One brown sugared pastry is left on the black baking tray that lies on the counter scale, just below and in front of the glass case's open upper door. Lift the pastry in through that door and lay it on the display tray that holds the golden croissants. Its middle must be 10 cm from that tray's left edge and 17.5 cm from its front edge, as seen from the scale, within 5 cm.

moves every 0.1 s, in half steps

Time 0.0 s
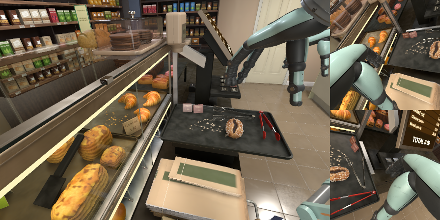C530 R614547390500600500451500587096t515488623i521606624m504606625r487607622e698522403 L543534324500600500550500413096t515512623i521394624m504394625r487393622e573541243

R502500496 L502500496
L505504503500498500500
L509510513500496500500
R503498499 L513520528502492501500
R503498499 L518532545502488501500
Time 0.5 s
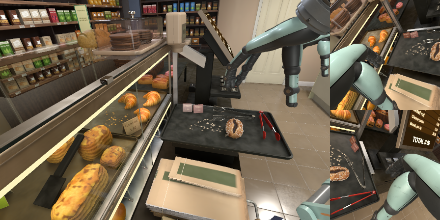C530 R614547390500600500451500587096t515488623i521606624m504606625r487607622e698522403 L545537329500600501554501416096t515512623i521394624m504394625r487393622e574541243

L523542558502484501500
L527550569502480501500
L529554572502478501500
L531556573502480501500e498454555
L529556572502480501500e484460565
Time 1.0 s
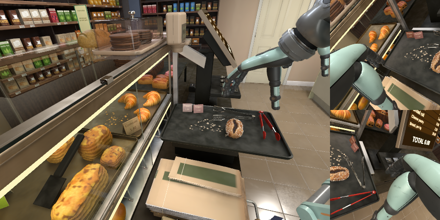C530 R614547390500600500451500587096t515488623i521606624m504606625r487607622e698522403 L552552349498600501569502428096t515512623i521394624m504394625r487393622e576533249

L528558571502480501500e469468576
L528558571502480501500e467470586
L528558571503480499500e470468594
L528558571504480500500e468472602
L528558569504480502500e464480609
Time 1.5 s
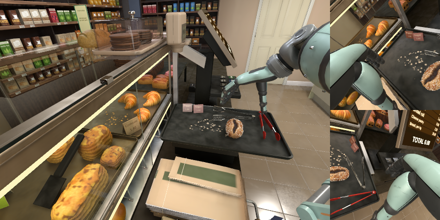C530 R614547390500600500451500587096t515488623i521606624m504606625r487607622e698522403 L558568370497600502582504442096t515512623i521394624m504394625r487393622e570526267

L527562569502480501500e464490618
L525564568502480501500e466498624
L524564565502480501500e467508626
L525566563503482499500e468518629
L522566555503484499500e468528620
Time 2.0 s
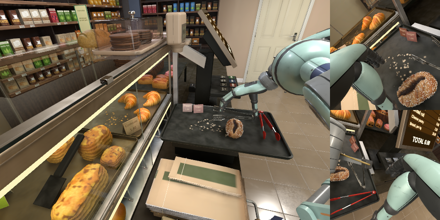C530 R614547390500600500451500587096t515488623i521606624m504606625r487607622e698522403 L565586389495600502591505458096t515512623i521394624m504394625r487393622e561527295

L517562544502486501500e472536604
L513552528e476538582
L509538513500496500500e476540559
L504520502e482530538
L501508498
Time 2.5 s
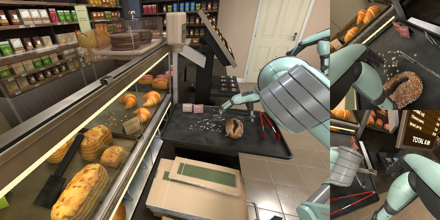C530 R614547390500600500451500587096t515488623i521606624m504606625r487607622e698522403 L567597395495600502593505463096t515512623i521394624m504394625r487393622e555535310

hold
hold
hold
hold
L502498496
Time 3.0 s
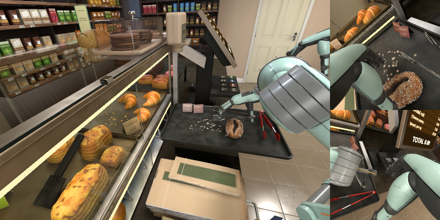C530 R614547390500600500451500587096t515488623i521606624m504606625r487607622e698522403 L567597395495600502593505463096t515512623i521394624m504394625r487393622e555535310

L503496495
hold
hold
L502498496
hold
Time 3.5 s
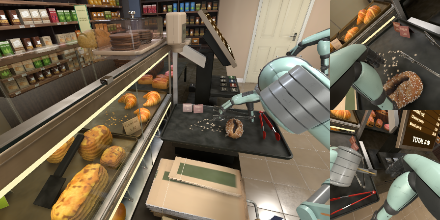C530 R614547390500600500451500587096t515488623i521606624m504606625r487607622e698522403 L567597395495600502593505463096t515512623i521394624m504394625r487393622e555535310

L502502496t500498501i500502501m500502500r500502500
L503514499t500495501i500505501m500506500r500506500e487524527
L503528504501500498500t500492501i500508501m500509500r500509500e479538534
L503544504t500490501i500510500m500510500r500510500e482534536
L502552501t500490500i500510500m500510500r500510500e488526534
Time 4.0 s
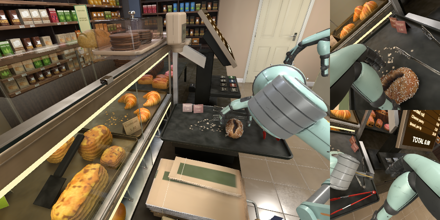C530 R614547390500600500451500587096t515488623i521606624m504606625r487607622e698522403 L567605396496600502593505463082t515502625i521405625m504404625r488404622e552540313

L503542499t500489500i500510500m500511500r500510500e492522530
L504528497t500489500i500510500m500511500r500511500
L502514496t500498500i500501500m500501500r500506500
L501504498t500494500i500503500m500501500r500506500
L501502498t500489500i500506500m500502500r500504500
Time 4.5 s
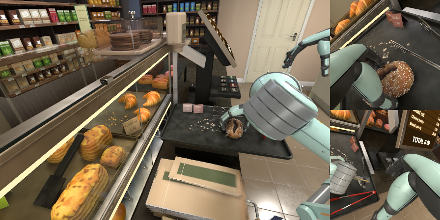C530 R614547390500600500451500587096t515488623i521606624m504606625r487607622e698522403 L567610396495600502593505463063t515491625i521414625m504413625r488417622e551542315

Lt500487500i500508500m500504500
Lt500489499i500507500m500504500r500503500
L502500496t500490499i500508500m500505500r500505500
Lm500505500r500506500
L501500498t500496499m500505499r500506500
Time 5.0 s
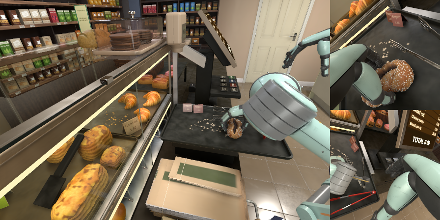C530 R614547390500600500451500587096t515488623i521606624m504606625r487607622e698522403 L567611396495600502593505463045t515481624i521422626m504420625r488422622e551542315

L503500499r500506500
Lt500498500m500503500r500505500
L502500496t500499500
Lr500503500
hold
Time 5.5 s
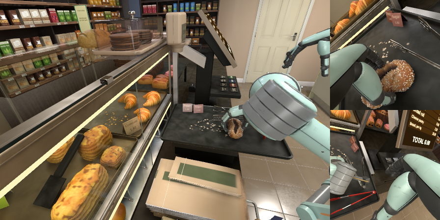C530 R614547390500600500451500587096t515488623i521606624m504606625r487607622e698522403 L567611396496600502593505463044t516482624i521423626m504423625r487426622e551542315

Lt499499500
L501498498
L501486498i500502500r500502500
L497474496501500503500
L487458494502498505500t500498500
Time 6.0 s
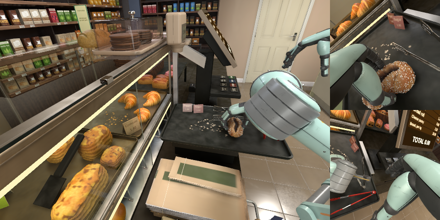C530 R614547390500600500451500587096t515488623i521606624m504606625r487607622e698522403 L566608396494600502593506463046t515484624i521423626m504423625r487427622e551541314

L477444493504498506500
L461434492506498510500
L448430488506496514500e496498480
L438432485506496516500e494502479
L433438487506496519500e495504482
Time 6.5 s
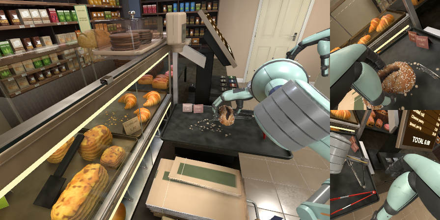C530 R614547390500600500451500587096t515488623i521606624m504606625r487607622e698522403 L552590394483598507592518467046t515485625i521424626m504423625r487428622e551539304

L427446486506494519500
L423450485506494519500
L421456484506496519500
L417462484506496521500
L415468483507494521500
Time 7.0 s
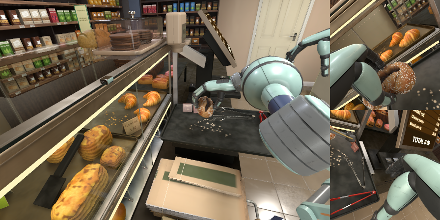C530 R614547390500600500451500587096t515488623i521606624m504606625r487607622e698522403 L529578390465593511589537473046t515485625i521424626m504423625r487428622e549541295

L417474484506494519500
L423480485506496516500
L433486487506496516500e486520506
L450492489503496512500
L469494491501498507500
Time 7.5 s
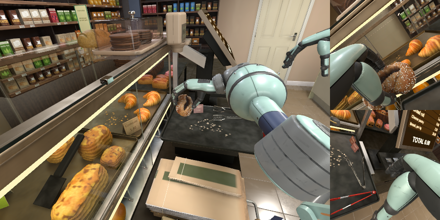C530 R614547390500600500451500587096t515488623i521606624m504606625r487607622e698522403 L510574387453587513584549478046t515485625i521424626m504423625r487428622e546546289

L487496494
L499496497502500501500
hold
hold
L487498498501500503500
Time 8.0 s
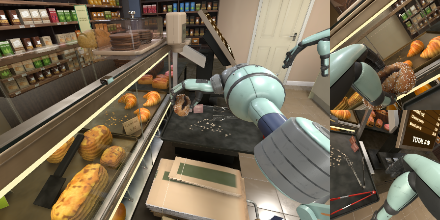C530 R614547390500600500451500587096t515488623i521606624m504606625r487607622e698522403 L509574387452587513584550478046t515485625i521424626m504423625r487428622e546547289

L470498499
L447496499500500504500
L430496502502500505500
L418496504504500506500
L411496505503500508500
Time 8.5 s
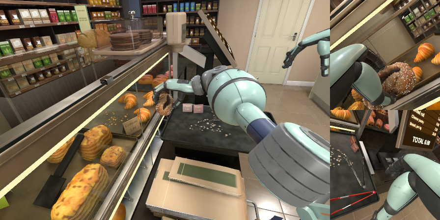C530 R614547390500600500451500587096t515488623i521606624m504606625r487607622e698522403 L490573389448584514581554479046t515485625i521424626m504423625r487428622e544550289

L407498508501500507500
L406498510501500507500
L407500513502500505500
L411502514502502505500
L411504519
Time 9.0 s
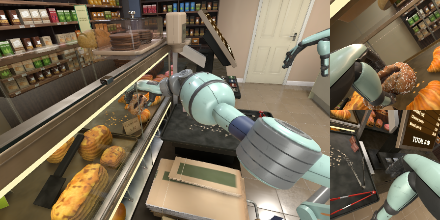C530 R614547390500600500451500587096t515488623i521606624m504606625r487607622e698522403 L464574393444582515579558478046t515485625i521424626m504423625r487428622e543552298

L413508522
L423516525500504500500
L432522525499506497500
L448526519500506496500
L468530511501508494500
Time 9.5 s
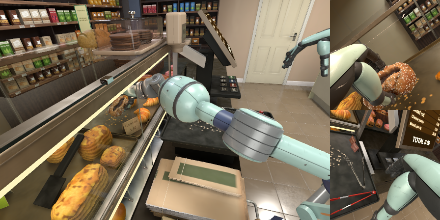C530 R614547390500600500451500587096t515488623i521606624m504606625r487607622e698522403 L444580400448584516580555474046t515485625i521424626m504423625r487428622e543558316

L479534506499510493500
L484534501497512492500e511544574
L493530496497510492500e515530570
L504520495498506495500e517520557
L512520493498504495500e516516550
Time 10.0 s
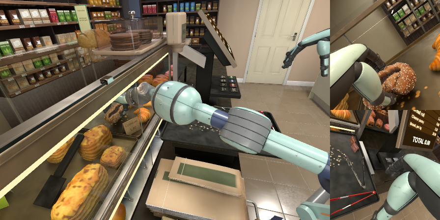C530 R614547390500600500451500587096t515488623i521606624m504606625r487607622e698522403 L440588401456588518581548466046t515485625i521424626m504423625r487428622e544562326

L514520489498502495500e516516550
L514518489500502496500e512518544
L514518489500502496500e507524537
L514514489499500497500
hold
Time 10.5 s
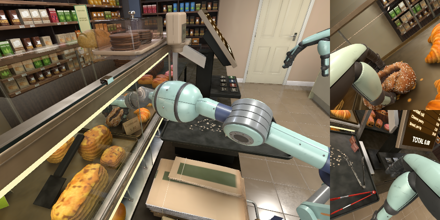C530 R614547390500600500451500587096t515488623i521606624m504606625r487607622e698522403 L440592401459589518582545464044t516483624i521424626m504423625r487428622e547560330

hold
Lr500502499
Lr500501499
L511500492t499504500i500497500m500496500r500496500
L511496492t499511500i500489500m500489500r500486501
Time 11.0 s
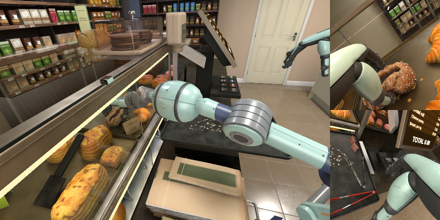C530 R614547390500600500451500587096t515488623i521606624m504606625r487607622e698522403 L440592401459589518582545464048t515485624i521422626m504421625r487426622e547560330

L512492490501500503500t499515500i500485500m500485500r500481500
L514492489t500514500i500487499m500488500
L515492492501500503500t500513500r500491499
L514490494501500503500t500509499i500498500
L515484492503500504500t500507499
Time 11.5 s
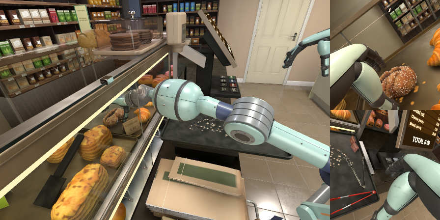C530 R614547390500600500451500587096t515488623i521606624m504606625r487607622e698522403 L440589401457588519581547465080t515502624i521407625m504407625r487407622e547558330

L518474491502500505500t500500499
L527456491503500508500t500497500
L537446489505500512500e512470495
L544454488505500512500t500498501e512466484
L547470490505500512500e511472483
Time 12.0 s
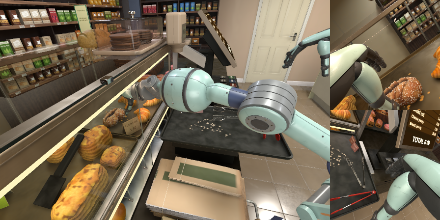C530 R614546390500600500451500587096t515488623i521606624m504606625r487607622e698522403 L446578399450584522577555467078t515500624i521407626m504407625r487407622e551546323

L547478490505500512500t500499500e508478484
L549482491505500512500t500499500e508482484
L564484487504500511500e506478474
L582486482505500509500e499486453
L594488477504500506500e487502440
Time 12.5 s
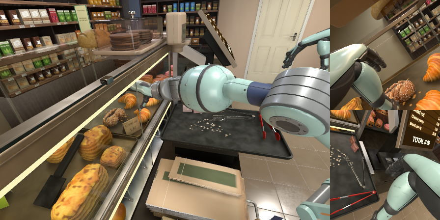C530 R614547390500600500451500587096t515488623i521606624m504606625r487607622e698522403 L463573397441577526570564470077t515499624i521407626m504407625r487407622e554535308

L595492475502500505500e480518441
L595494475e483520454
L595498475
L595498475
L595500473
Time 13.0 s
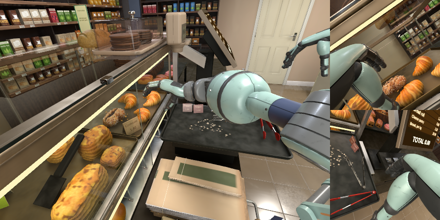C530 R614547390500600500451500587096t515488623i521606624m504606625r487607622e698522403 L489572392440575527569566470077t515499624i521407626m504407625r487407622e553536289

L588502474
L577502475497500496500
L556504481
L537502487
L520500492
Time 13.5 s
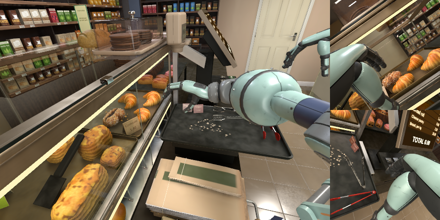C530 R614547390500600500451500587096t515488623i521606624m504606625r487607622e698522403 L505572388441576526570565470077t515499624i521407626m504407625r487407622e556534283

hold
hold
L500500496
hold
L502498496
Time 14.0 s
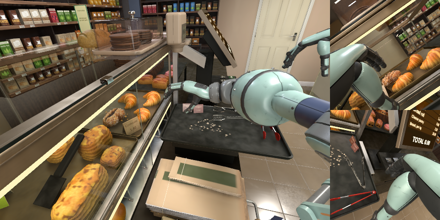C530 R614547390500600500451500587096t515488623i521606624m504606625r487607622e698522403 L505573387441576526570565470077t515499624i521407626m504407625r487407622e556533283

hold
hold
hold
hold
hold
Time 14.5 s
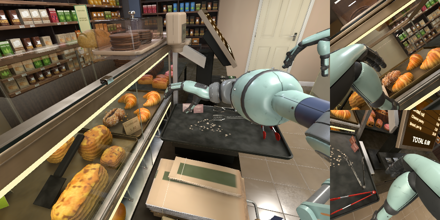C530 R614547390500600500451500587096t515488623i521606624m504606625r487607622e698522403 L505573387441576526570565470077t515499624i521407626m504407625r487407622e557533283

done
